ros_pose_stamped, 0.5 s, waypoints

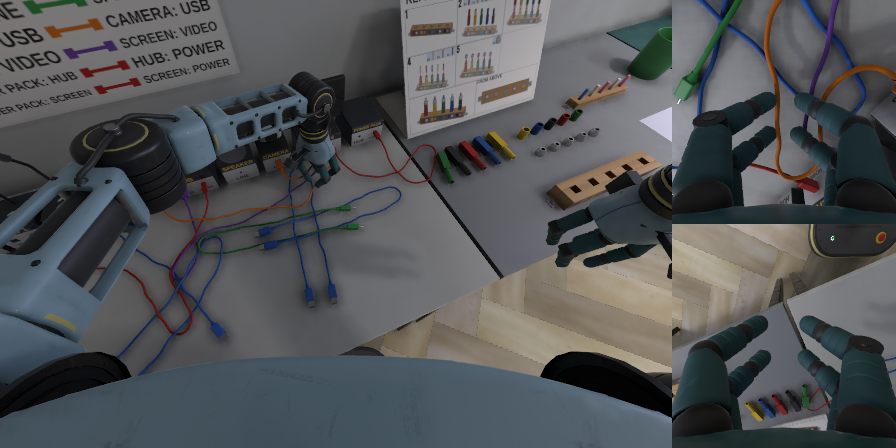R 290 -371 189, 0 1 -100, 0 100 1, 27, tips 19 -21 131, 19 21 131, -19 21 131, -19 -21 131. L 563 44 40, -1 0 -100, 61 79 0, 15, tips 18 16 131, 19 -14 130, -19 -15 130, -19 14 130. Base. Head 0 60. Camera 120 -2 569, 50 0 -87, 0 -100 0
right_pose: {position: {x: 0.2898, y: -0.3709, z: 0.1892}, orientation: {x: -0.001, y: -1.000, z: -0.003, w: 0.000}}
right_gripper: {position: 0.0267}
right_thumb: {thumb_x: 0.0189, thumb_y: -0.0215, thumb_z: 0.1314}
right_index: {index_x: 0.0186, index_y: 0.0214, index_z: 0.1310}
right_middle: {middle_x: -0.0186, middle_y: 0.0214, middle_z: 0.1309}
right_ring: {ring_x: -0.0186, ring_y: -0.0210, ring_z: 0.1311}
left_pose: {position: {x: 0.5631, y: 0.0441, z: 0.0396}, orientation: {x: -0.321, y: -0.947, z: 0.001, w: 0.004}}
left_gripper: {position: 0.0147}
left_thumb: {thumb_x: 0.0184, thumb_y: 0.0165, thumb_z: 0.1306}
left_index: {index_x: 0.0186, index_y: -0.0144, index_z: 0.1303}
left_middle: {middle_x: -0.0186, middle_y: -0.0147, middle_z: 0.1304}
left_ring: {ring_x: -0.0186, ring_y: 0.0141, ring_z: 0.1301}
base: {forward: 0.0000, left: 0.0000, turn_left: 0.000}
head: {pan: -0.001, tilt: 1.049}

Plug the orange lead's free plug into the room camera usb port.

right_pose: {position: {x: 0.2900, y: -0.3711, z: 0.1891}, orientation: {x: -0.001, y: -1.000, z: -0.003, w: 0.000}}
right_gripper: {position: 0.0271}
right_thumb: {thumb_x: 0.0189, thumb_y: -0.0216, thumb_z: 0.1317}
right_index: {index_x: 0.0186, index_y: 0.0220, index_z: 0.1314}
right_middle: {middle_x: -0.0186, middle_y: 0.0212, middle_z: 0.1315}
right_ring: {ring_x: -0.0186, ring_y: -0.0212, ring_z: 0.1314}
left_pose: {position: {x: 0.5572, y: 0.0450, z: 0.0652}, orientation: {x: -0.321, y: -0.947, z: 0.001, w: 0.003}}
left_gripper: {position: 0.0270}
left_thumb: {thumb_x: 0.0185, thumb_y: 0.0213, thumb_z: 0.1311}
left_index: {index_x: 0.0186, index_y: -0.0224, index_z: 0.1313}
left_middle: {middle_x: -0.0186, middle_y: -0.0217, middle_z: 0.1313}
left_ring: {ring_x: -0.0186, ring_y: 0.0251, ring_z: 0.1311}
base: {forward: 0.0003, left: 0.0001, turn_left: 0.000}
head: {pan: -0.001, tilt: 1.047}
